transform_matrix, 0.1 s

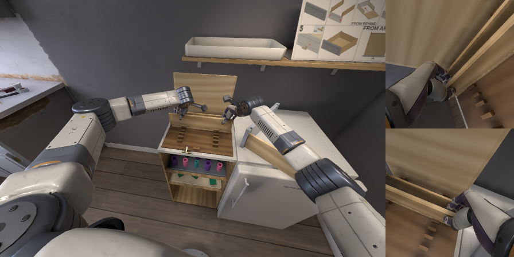R 723 84 103, -8 36 -93, 98 22 0, 7, tips 15 34 124, 21 55 125, 4 56 125, -13 56 122, -28 55 110. L 671 320 102, -7 32 -95, -98 -21 0, 7, tips 15 -34 124, 21 -56 125, 5 -56 125, -13 -55 122, -28 -54 109. Base. Head 22 43. Camera 128 31 576, 68 27 -68, 37 -93 0
right matrix: -0.203 0.976 -0.081 0.723 0.907 0.219 0.361 0.084 0.370 0.000 -0.929 0.103; gripper: 0.007; thumb: 0.015 0.034 0.124; index: 0.021 0.055 0.125; middle: 0.004 0.056 0.125; ring: -0.013 0.056 0.122; little: -0.028 0.055 0.110
left matrix: 0.199 -0.977 -0.072 0.671 -0.924 -0.212 0.317 0.320 -0.325 0.004 -0.946 0.102; gripper: 0.007; thumb: 0.015 -0.034 0.124; index: 0.021 -0.056 0.125; middle: 0.005 -0.056 0.125; ring: -0.013 -0.055 0.122; little: -0.028 -0.054 0.109
base: 0.000 0.000 0.000
head: 0.382 0.749

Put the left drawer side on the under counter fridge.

right matrix: -0.200 0.977 -0.079 0.723 0.907 0.215 0.363 0.084 0.371 0.001 -0.928 0.140; gripper: 0.000; thumb: 0.018 0.061 0.113; index: 0.020 0.041 0.119; middle: 0.004 0.048 0.121; ring: -0.012 0.052 0.120; little: -0.027 0.053 0.109
left matrix: 0.201 -0.977 -0.071 0.670 -0.924 -0.213 0.317 0.320 -0.325 0.002 -0.946 0.139; gripper: 0.000; thumb: 0.018 -0.060 0.113; index: 0.020 -0.043 0.119; middle: 0.004 -0.049 0.122; ring: -0.012 -0.050 0.120
